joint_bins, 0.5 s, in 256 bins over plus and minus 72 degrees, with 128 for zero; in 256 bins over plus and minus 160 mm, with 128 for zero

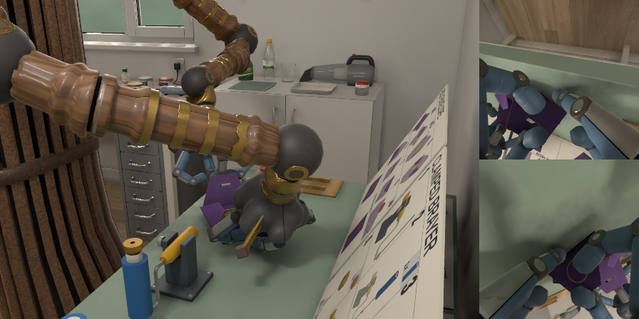R joints 36 67 -102 70 107 -79 -107, 643 -118 17, -42 39 -82, -60 55 58, 16, tips 0 0 179, 34 0 133, 0 35 132, -34 0 132. L joints 67 57 -134 133 13 -60 45, 460 48 16, 42 -39 -82, -60 56 -57, 15, tips 0 0 179, 34 0 132, 0 -34 132, -34 0 132. Torso joints 416. Base. Camera 1005 -827 475, -46 82 -35, 88 48 -2

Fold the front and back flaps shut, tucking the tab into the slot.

128 127 128 130 128 128 130 19 128 128 128 128 128 128 128 128 128 128 128 128 126 126 130 125 127 130 128 20 128 128 128 128 128 128 128 128 128 128 128 128 128 128 128 128
